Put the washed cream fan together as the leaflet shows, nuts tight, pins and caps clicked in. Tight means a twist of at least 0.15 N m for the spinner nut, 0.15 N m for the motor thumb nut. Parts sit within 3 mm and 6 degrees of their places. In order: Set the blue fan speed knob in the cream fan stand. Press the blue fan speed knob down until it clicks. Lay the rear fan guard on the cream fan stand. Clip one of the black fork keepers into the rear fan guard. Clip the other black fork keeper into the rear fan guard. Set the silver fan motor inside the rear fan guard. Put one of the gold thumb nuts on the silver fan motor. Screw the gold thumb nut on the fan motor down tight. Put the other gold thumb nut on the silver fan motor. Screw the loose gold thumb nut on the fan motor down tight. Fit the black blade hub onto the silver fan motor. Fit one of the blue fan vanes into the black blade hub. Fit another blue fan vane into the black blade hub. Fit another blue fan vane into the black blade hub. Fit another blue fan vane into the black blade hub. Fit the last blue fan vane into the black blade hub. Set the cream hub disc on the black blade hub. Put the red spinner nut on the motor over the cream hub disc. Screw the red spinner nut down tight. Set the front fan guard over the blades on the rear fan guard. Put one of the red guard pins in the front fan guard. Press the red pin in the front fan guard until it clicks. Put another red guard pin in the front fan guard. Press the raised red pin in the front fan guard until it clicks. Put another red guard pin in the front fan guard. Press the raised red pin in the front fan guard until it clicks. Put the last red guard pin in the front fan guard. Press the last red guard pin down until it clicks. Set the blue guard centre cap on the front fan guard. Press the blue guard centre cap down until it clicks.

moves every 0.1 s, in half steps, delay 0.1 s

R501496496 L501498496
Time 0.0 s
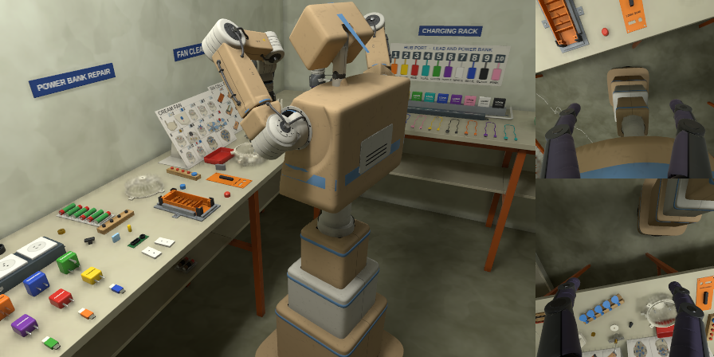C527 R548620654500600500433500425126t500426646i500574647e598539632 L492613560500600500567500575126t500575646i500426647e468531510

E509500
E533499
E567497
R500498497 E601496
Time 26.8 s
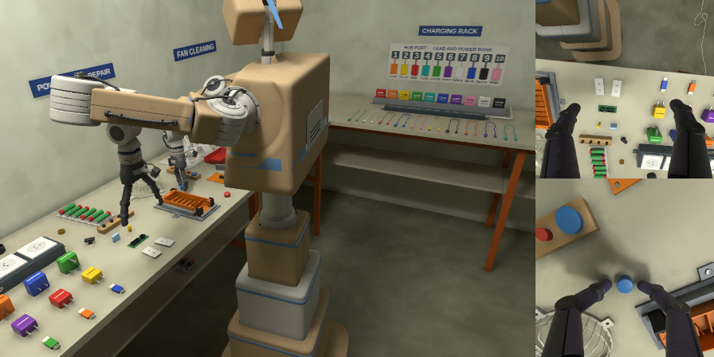C527 R401681594500600500555500416036t500473646i500526646e450584594 L403636476500600500465500406126t500575646i500426647e406545427

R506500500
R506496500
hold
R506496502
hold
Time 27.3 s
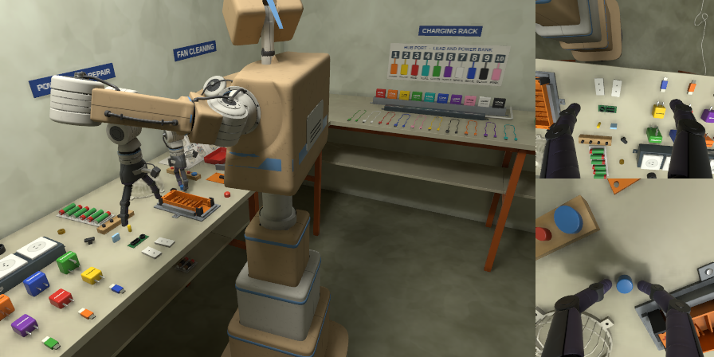C527 R401682594500600500555500416036t500473646i500526646e450584594 L403636476500600500465500406126t500575646i500426647e406545427

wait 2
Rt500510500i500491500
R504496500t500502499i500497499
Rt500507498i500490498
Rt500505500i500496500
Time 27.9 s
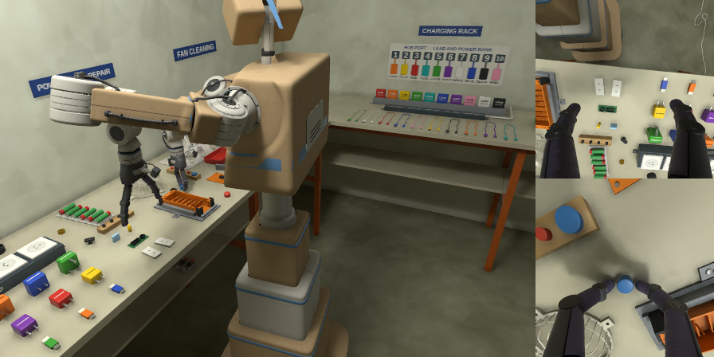C527 R401682594500600500555500416029t500477646i500523646e450584593 L403636476500600500465500406126t500575646i500426647e406545427

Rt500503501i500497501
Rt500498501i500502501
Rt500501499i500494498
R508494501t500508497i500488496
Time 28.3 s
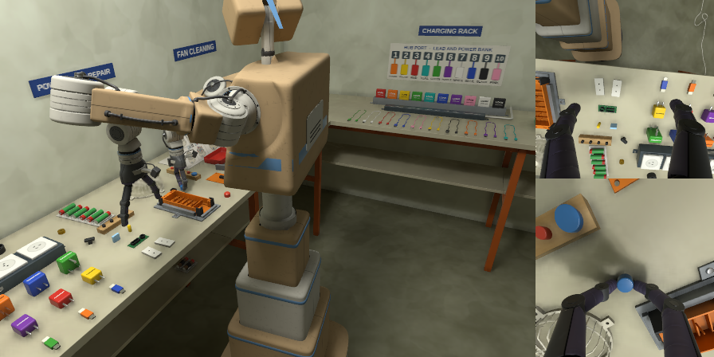C527 R400681594500600500555500416022t500481646i500519647e450584593 L403636476500600500465500406126t500575646i500426647e406545427

R508482501i500487496
R506468502t500508498
R506460502t500508498
R506462500i500489496
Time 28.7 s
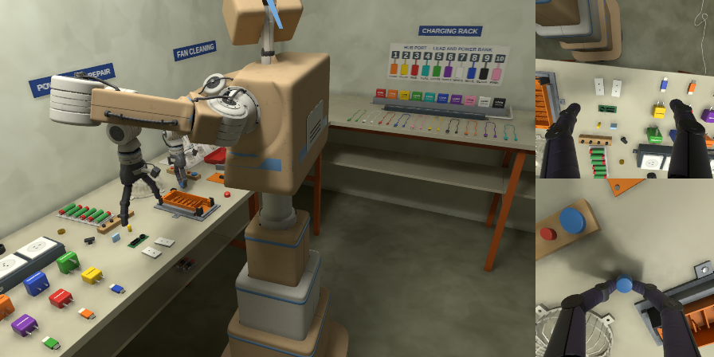C527 R400679594500600500555500416018t500482645i500516646e450581596 L403636476500600500465500406126t500575646i500426647e406545427

R506476500t500508497
Ri500488496
Rt500508497
Ri500487496
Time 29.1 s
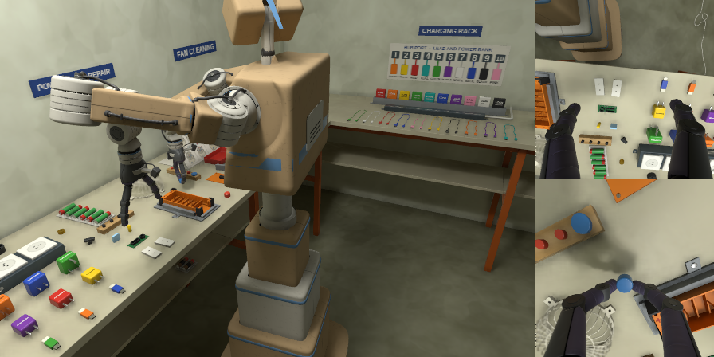C527 R401674594500600500555500416017t500482646i500516646e450578598 L403636476500600500465500406126t500575646i500426647e406545427

Rt500509497i500487495
Ri500486495
R508496501
hold
